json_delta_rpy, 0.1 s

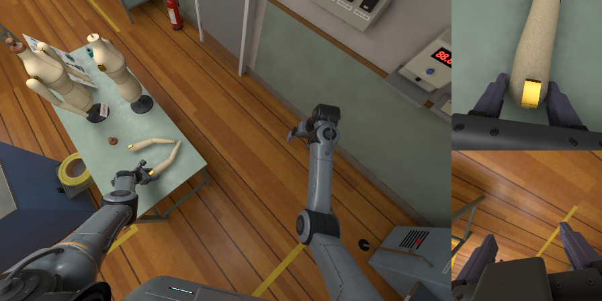R 596 -259 339, 0 0 -100, 0 -100 0, 94. L 374 485 22, 37 -24 -90, -53 -85 0, 57. Base. Camera 215 11 1050, 36 7 -93, 19 -98 0

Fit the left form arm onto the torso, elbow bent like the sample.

{"left": {"grip": 0.59}}
